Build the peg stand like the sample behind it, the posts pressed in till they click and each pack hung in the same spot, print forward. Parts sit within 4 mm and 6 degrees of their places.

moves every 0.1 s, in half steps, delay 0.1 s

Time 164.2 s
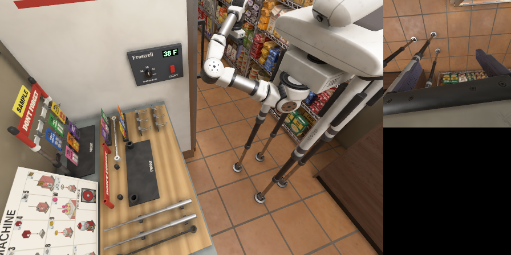C551 R553630496500600500454500589110e518611423

hold
R500496500
R500486500e500486500
R500478500e500478500
R500484500e500480500
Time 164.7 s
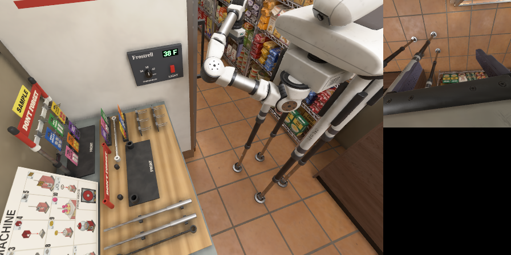C551 R553627496500600500454500589110e518608423

R500496500e500494500
hold
hold
hold
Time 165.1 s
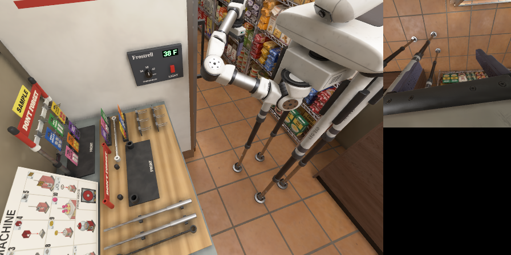C551 R553627496500600500454500589110e518608423

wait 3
B501502497
B504506488
B509512474
B514518460
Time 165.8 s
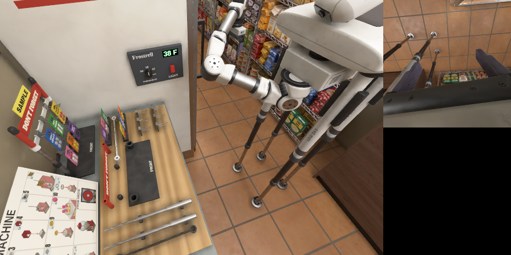C551 R554627497500600500456500590110e517608425

B518524449
B522528440
B524531433
B526533428
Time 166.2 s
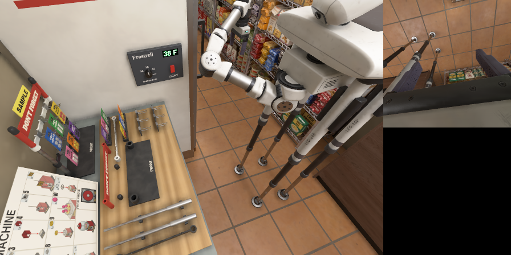C551 R561627499500600500469500595110e515608432

B526533427
B526532429
B524530434
B521527441
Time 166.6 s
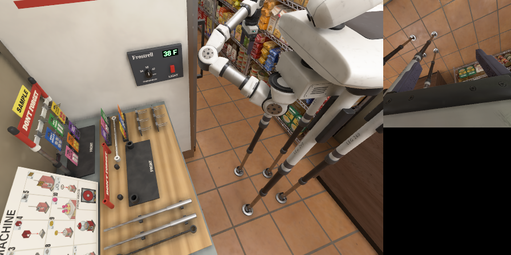C551 R574627500500600500490500599110e514608444

B517523450
B513518461
B509512474
B504506488
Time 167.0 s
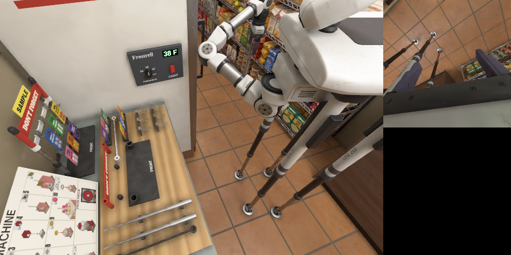C551 R582627499500600500505500600110e515608453

hold
hold
hold
hold
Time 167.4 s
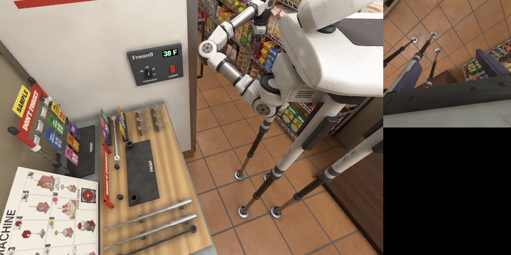C551 R584627499500600500507500600110e515608455

E501500
E514500
E542501
E574501
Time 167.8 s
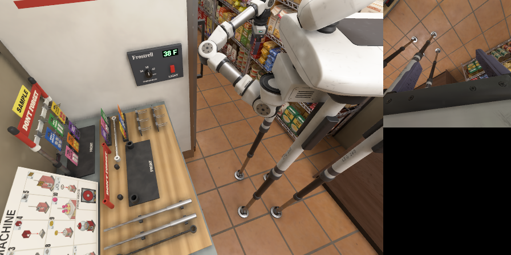C551 R583627499500600500507500600110e515608455

E599502
E605502
E589502
E558501
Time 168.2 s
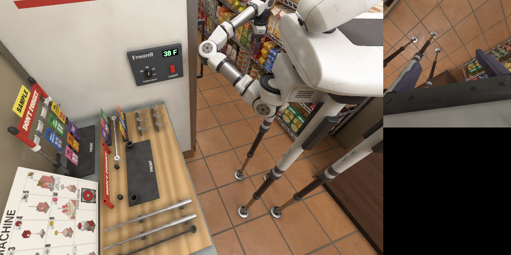C551 R583627499500600500507500600110e515608455

hold
hold
hold
hold
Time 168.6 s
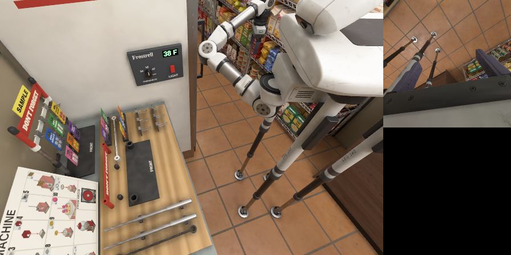C551 R583627499500600500507500600110e515608455

hold
hold
R493490495507500495460e484488477
R484480489514500489460e465478448
R474470479521500484460e450470419
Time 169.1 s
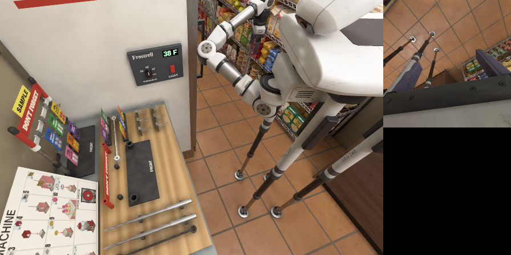C551 R583626498502600503507497600110e514607453

R466464475526500481460e444472400
R465460473531500477464e443490393
R465458473531500475500
R463458472529500477500
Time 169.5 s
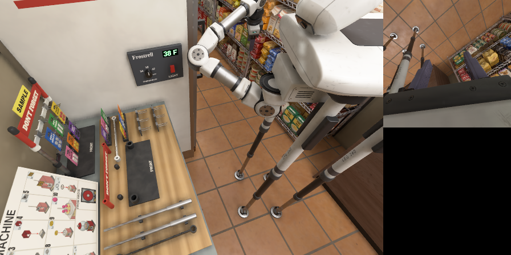C551 R576618493517596523505476597057e503602433

R462458474529498477500
R463458472531498477500
R461458470531500477500
R461460470529500475500
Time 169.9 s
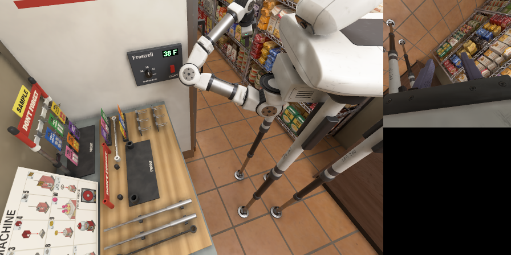C551 R567607486534582546497451587054e492617415

R461460470529500475500
R461462470529498477500
R461462470531498477500
R461462468531500477500
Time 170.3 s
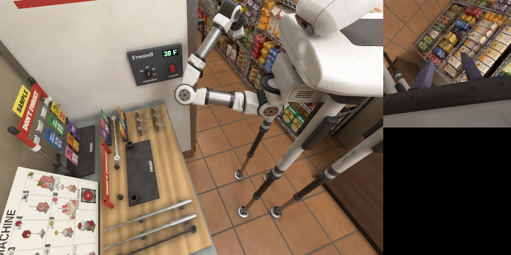C551 R558599480547562563486435574054e489633404

R459462468531500477500
R460464466529498477500
R460464466529498477500e510578480
R458464465531498477500
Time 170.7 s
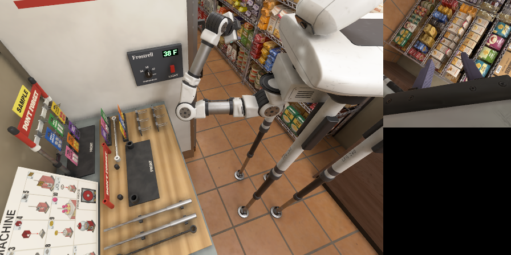C551 R550591472555537575473423558054e490649397

R458466465531498477500
R458468463531500477500
R457470461531500477500
R457472461531498475500
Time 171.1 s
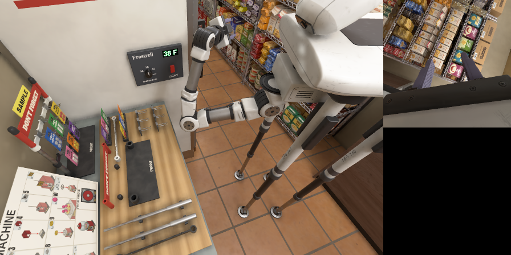C551 R542584466558513580461418542054e493661395

R457474461531498475500
R455474461531498477500
R455476459529498477500
R455478457529498477500
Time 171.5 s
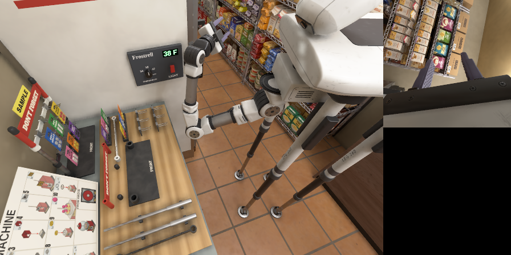C551 R532578457557484581446419522054e499675394

R455482457531498477500
R453484456531498477500
R453484456531498477500
R454484454531496475500
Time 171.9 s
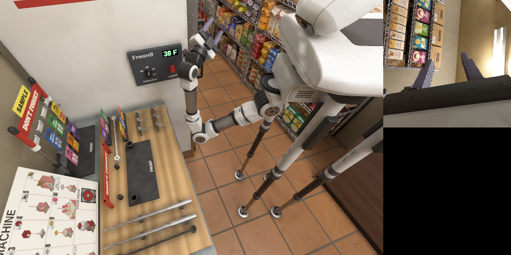C551 R521574446549454574431428501054e508689396

R454488454531498475500
R452490452531498477500
R452492452531498477500
R452494452531496477500
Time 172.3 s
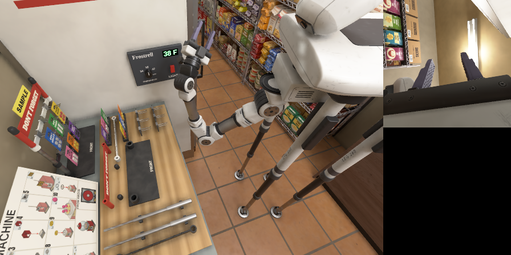C551 R512571437539433563420441487054e515696397

R453496450531496475500
R453496450531498475500
R453498450531498477500
R453502450531496477500
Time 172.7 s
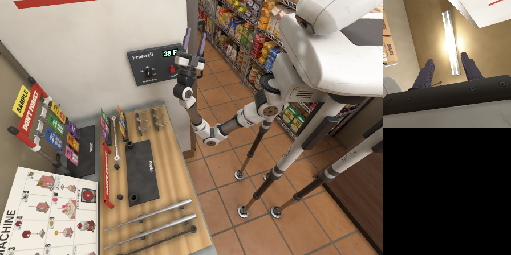C551 R501570427524415546412461474054e522703400

R453504450529496475500
R453506448531498475500
R453508448531498477500
R453510448531496477500
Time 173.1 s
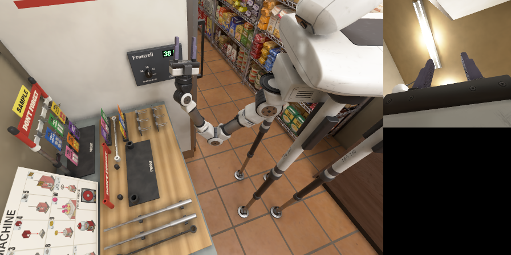C551 R490572414505403524407487465054e530708405

R455510447531496475500
R455514449531498475500
R455516449531498475500
R455518449531496477500
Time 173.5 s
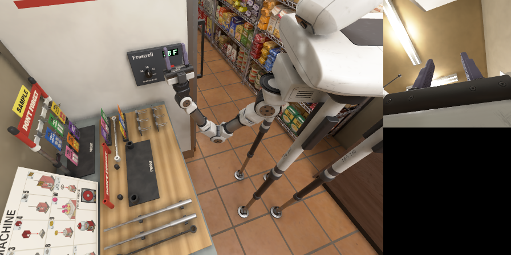C551 R481574405489401504408509463054e533709409

R457520447531496477500
R457522449531498475500
R459524449531498475500
R459526449531496475500
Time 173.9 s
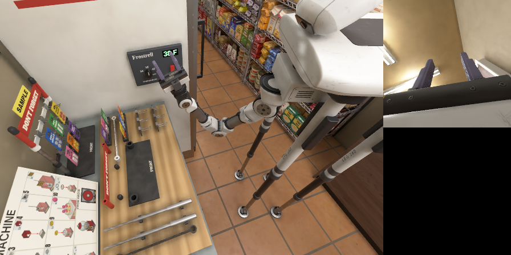C551 R471578393472406482412533465054e536708419

R461530450531496475500
R461534450531496477500
R462536452533496478500
R462538454533498476500
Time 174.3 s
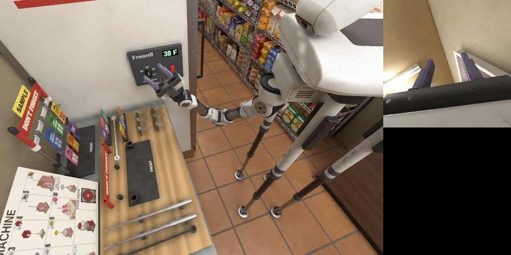C551 R462585382457418461421555473054e538703435

R464538454531498475500
R468538455531496477500
R471538458528496479500
R477532469524498482500
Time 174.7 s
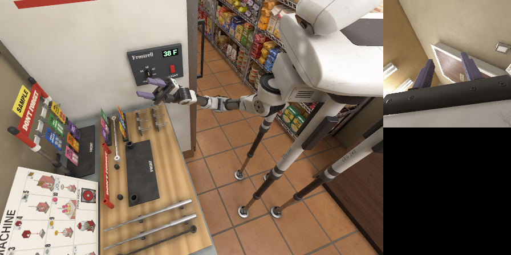C551 R455594373446438444432572486054e538690452

R484524479517500487500
R490512488509500494500
hold
hold
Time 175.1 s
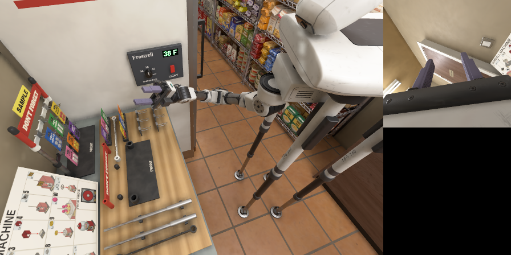C551 R452598368441448438438578494054e537680459

hold
hold
R496510491505500495500
R489520482512498490500
R481532472521498486500e490442531
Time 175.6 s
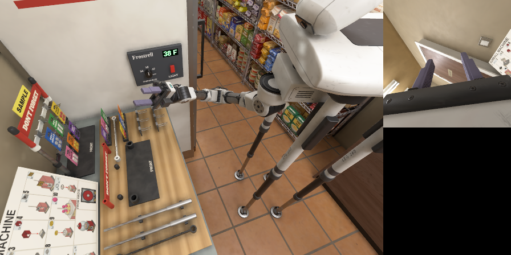C551 R451599367440451436440580495054e536679460

R476540465526498481500
R475546461528498479500
R477548461529498477500
R479550463531498477500
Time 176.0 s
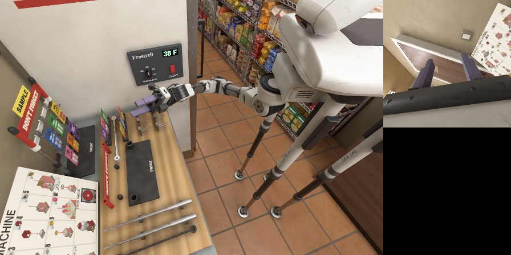C551 R446609359436476427453588513054e532660468

R479550463531498477500
R479552463529498477500
R481552462529500477500
R483552462531500477500
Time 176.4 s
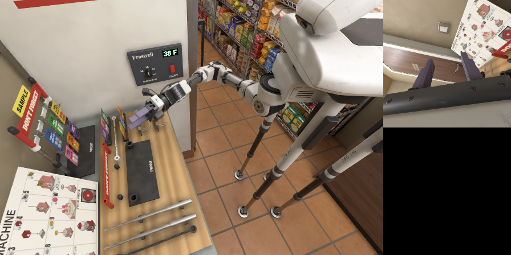C551 R441621350435504424468589532054e527637469

R485552462531500477500e474372475
R487552463531500477500e475372463
R488552465531500477500e475384452
R488552467529502477500e472404444
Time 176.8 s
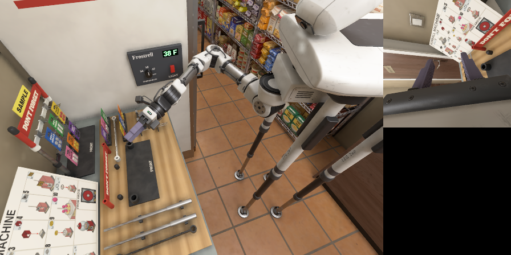C551 R438632342438532428483584552054e521612462

R488554467529502477500e464444444
R490554466531502477500e453488446
R495556464531500477500e452496444
R497556465529502477500e454494440
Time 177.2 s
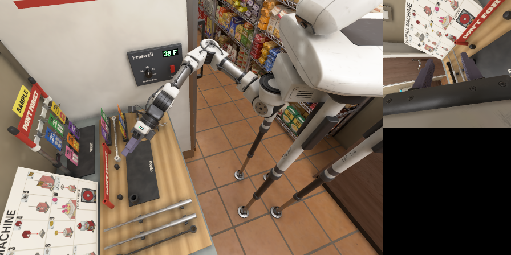C551 R436644335445556439497572569054e512605450

R496554467530502479500e451506436
R496554467531502477500e452510432
R498556467531504477500e457498425
R498554469530504479500e463490419
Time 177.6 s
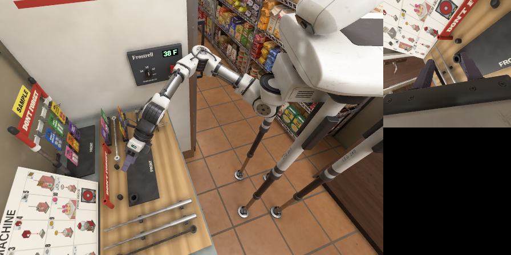C551 R435656328455577455509554584054e502605435

R500552469530504479500e465494416
R500552469529504477500e468502412
R502554470530504479500e471508409
R502552470530504479500e473512405
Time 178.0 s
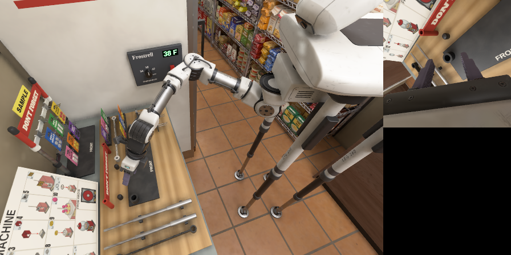C551 R435666322466590472517535592054e497605421

R502550468530504479500e478518402
R502550470528504479500e482526401
R503546474526504481500e489528408
R504536480521502486500e494524426
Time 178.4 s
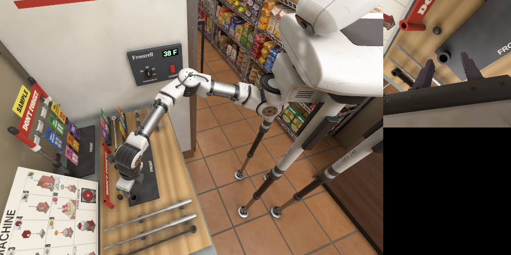C551 R435678315482598496524508597054e491611395

R505526487516502491500e498516445
R503512493509502496500
R501504496
R498500500
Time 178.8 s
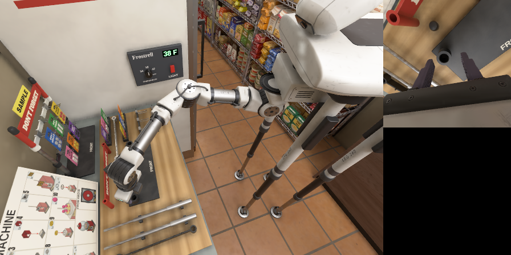C551 R436682313487599504525500597054e491613388

hold
R500502500500498500494
R501518494
R502534490500498502500
R500540490498498502500
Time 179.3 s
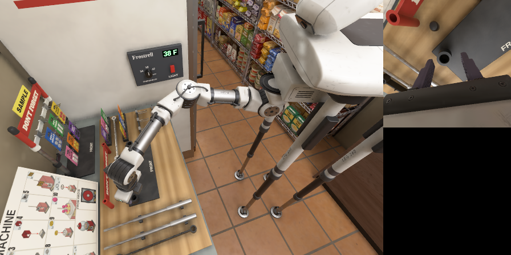C551 R436684313486599504524500597054e491615387

R497536495
R496532499500498500500
R498526500
R498516500
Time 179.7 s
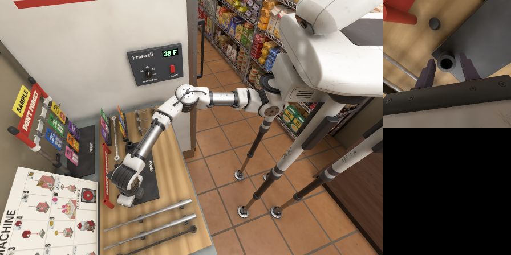C551 R436691312486599503523501597048e490618386

hold
hold
R500498500500500500460
R500500500500500500460
R500500500500500500460
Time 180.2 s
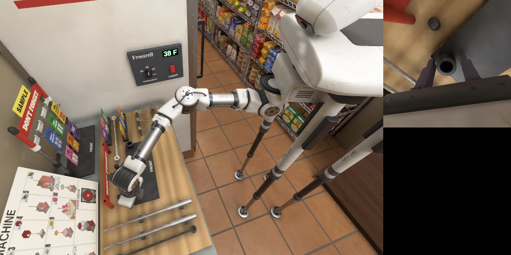C551 R435693311486599503523500597048e490620386

hold
R500500502500500500460
R500500502500500500466
hold
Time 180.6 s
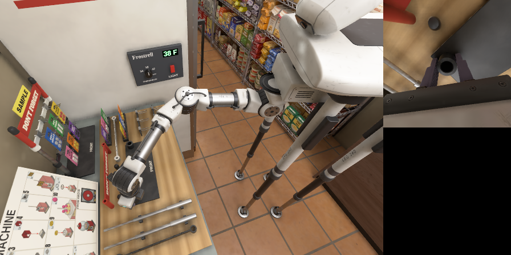C551 R435693311486599503523500597033e490620386

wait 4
R500492502
R500486502496502501500
R500480502
R502474502494500501500e502480513
R508472502494498501500e501478515
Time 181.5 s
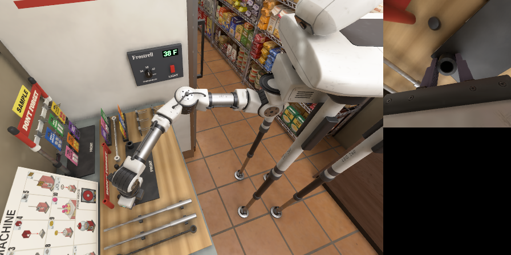C551 R435693311486599503523500597033e490620386

R514476501496496501500
R520482502497494504500
R524484501497492504500
R530484502498492502500
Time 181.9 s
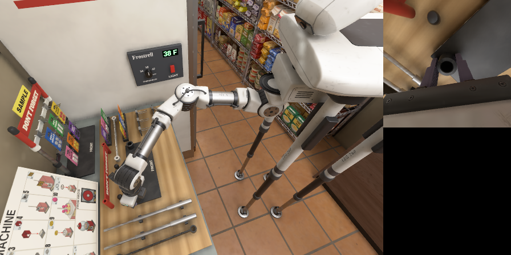C551 R439692311486599501518501598033e490617389

R532482502498490502500
R536482503498488502500
R536484505498488502500
R534486504498490502500
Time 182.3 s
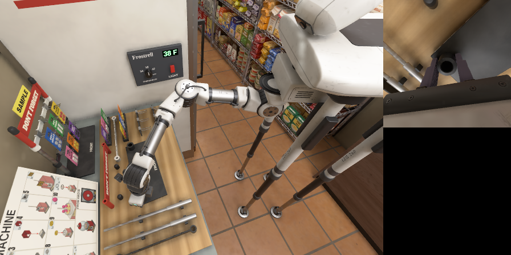C551 R446691312486599500509502600033e490615394

R528486503498492502500e503482517
R522482502498494502500
R514488501500496502500
R508498500
